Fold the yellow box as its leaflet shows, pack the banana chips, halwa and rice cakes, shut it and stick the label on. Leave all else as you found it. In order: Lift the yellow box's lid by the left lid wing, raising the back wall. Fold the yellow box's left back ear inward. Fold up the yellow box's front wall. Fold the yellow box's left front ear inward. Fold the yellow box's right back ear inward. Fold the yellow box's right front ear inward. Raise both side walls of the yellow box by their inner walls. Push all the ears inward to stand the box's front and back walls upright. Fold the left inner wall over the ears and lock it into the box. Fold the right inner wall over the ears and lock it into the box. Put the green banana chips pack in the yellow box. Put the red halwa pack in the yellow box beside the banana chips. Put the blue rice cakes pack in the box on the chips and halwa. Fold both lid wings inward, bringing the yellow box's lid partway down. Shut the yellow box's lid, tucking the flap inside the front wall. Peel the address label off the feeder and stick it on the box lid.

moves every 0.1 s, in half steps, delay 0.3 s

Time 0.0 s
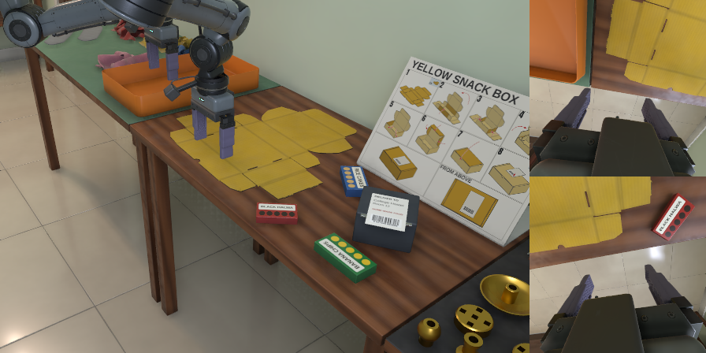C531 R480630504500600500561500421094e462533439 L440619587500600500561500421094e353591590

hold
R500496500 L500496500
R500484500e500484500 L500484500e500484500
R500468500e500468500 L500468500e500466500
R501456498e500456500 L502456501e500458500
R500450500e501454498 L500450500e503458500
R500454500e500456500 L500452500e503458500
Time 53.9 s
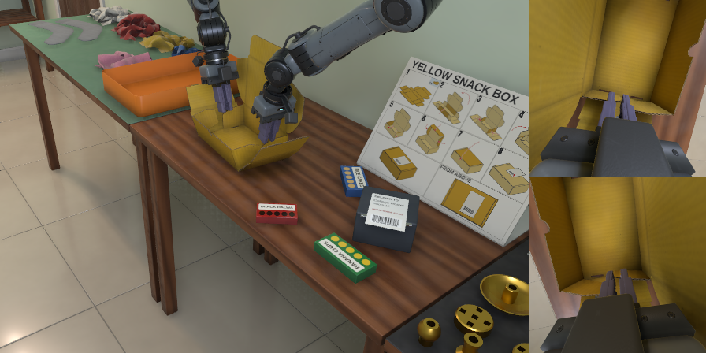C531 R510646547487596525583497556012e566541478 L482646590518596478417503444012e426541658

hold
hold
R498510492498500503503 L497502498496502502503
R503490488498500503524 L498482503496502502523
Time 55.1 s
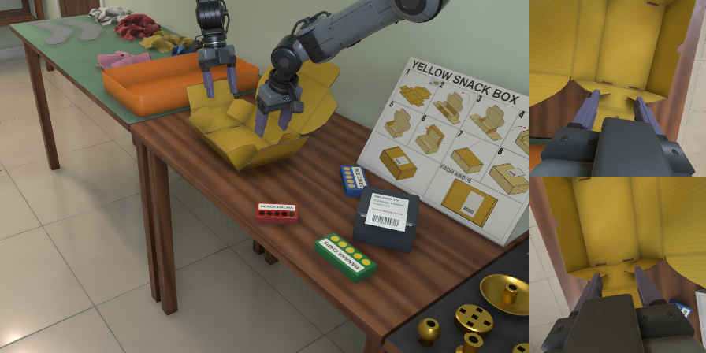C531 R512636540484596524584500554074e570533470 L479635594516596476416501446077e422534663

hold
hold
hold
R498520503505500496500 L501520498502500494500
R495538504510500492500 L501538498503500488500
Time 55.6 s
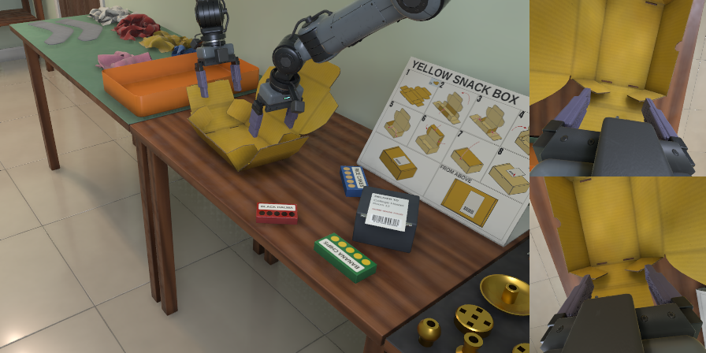C531 R513636540484596525584500554094e570533470 L479635594516596476416500446094e422533663

R496536499506500494500 L497536498
R500524500502500497482 L498524499499500497482
R499516504 L506514499501500498500
R489512505498500499467 L500512493503500499467
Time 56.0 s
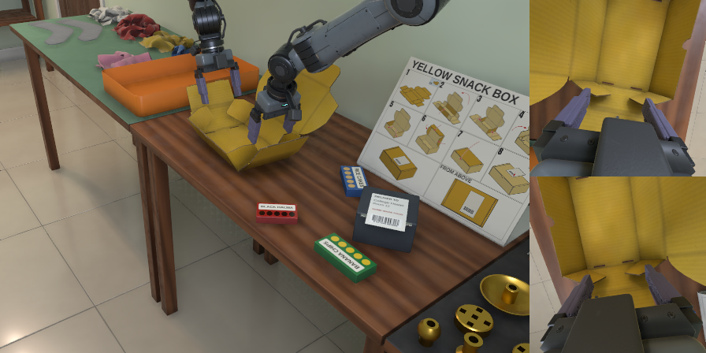C531 R512641540487595528584496554094e568535470 L478641594521595477416505447094e421535662

R486516503498500499500 L498514489
R490516508499500497461 L499514490502500501475
R494514508 L504512491
R494514508498500499480 L506510492503500499491
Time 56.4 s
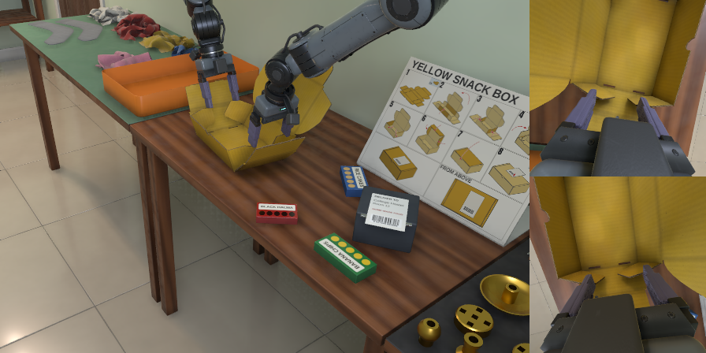C531 R511643542489595529584494554074e566538471 L479643593522595478416507447060e421537660

R492516504 L504512491
R494514506497502501491 L505512489502500501492
R497516505e498508521 L505514489501500503500
R496516507496500502491e498508521 L504512491501500503493
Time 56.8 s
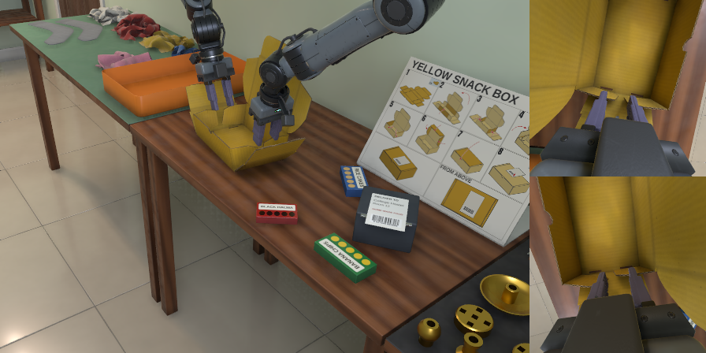C531 R509644543490595529584492554039e565540473 L480644591522595479416508447037e422539659

R498518503495500504500 L503516495499500504500
R496518502494500506492 L501514496498500506492
R496522502493498507500 L499516494497500508500
R488526497492498509500 L491520489494500508500
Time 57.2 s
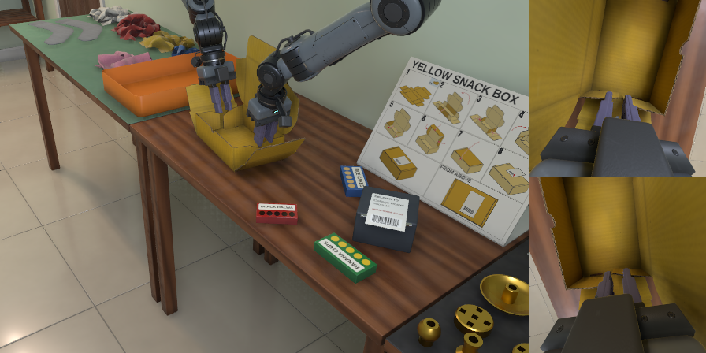C531 R508646544490596528584494553021e565541476 L481646589520596479416506447021e424541657

L491520492496500507500
L489520491
hold
hold
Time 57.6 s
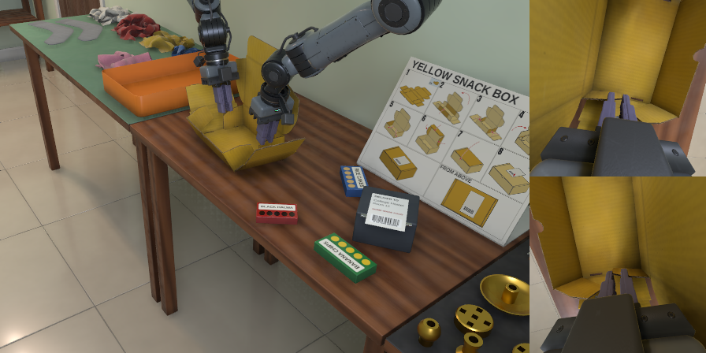C531 R509646545487596524585498553013e565541477 L482647589517596478416503446013e426541657

R493508496497500505503 L494502498497502505503e514498504
R498490496497500505521 L498486506497502505520
R503474492 L502470516
R512460493501500503540 L502458518497502501540
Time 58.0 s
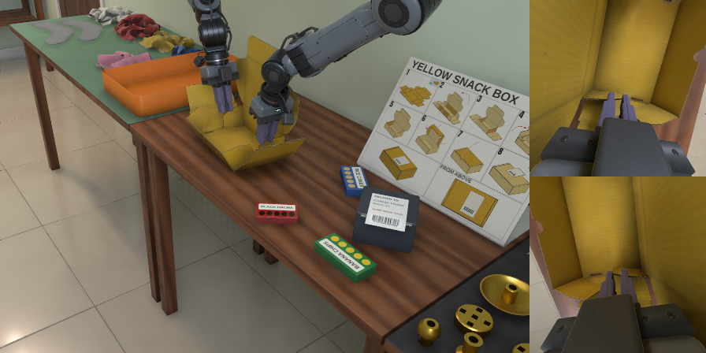C531 R509646545487596524585498553013e565541477 L482646589517596478416503446013e425541657

R517460489502502501540 L497460522498504499540
R514468486503504502540 L494466520498506499540
R508482488502504501540 L494480513497504501537
R503494495500502500540
